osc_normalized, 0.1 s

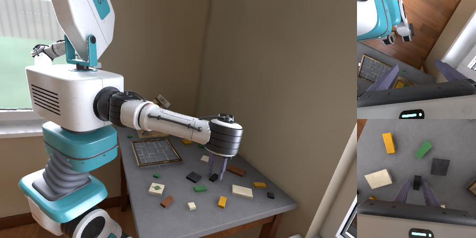R 377 -463 24, 0 0 -100, 12 99 0, 42. L 260 239 272, 0 0 -100, 0 100 0, 128. Base. Camera -354 -678 548, 81 48 -35, 54 -84 9

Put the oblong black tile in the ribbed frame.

[0.003, 0.000, -0.008, 0.000, 0.000, 0.000, 0.34, 0.000, 0.000, 0.000, 0.000, 0.000, 0.000, -1.00, 0.000, 0.000, 0.000]
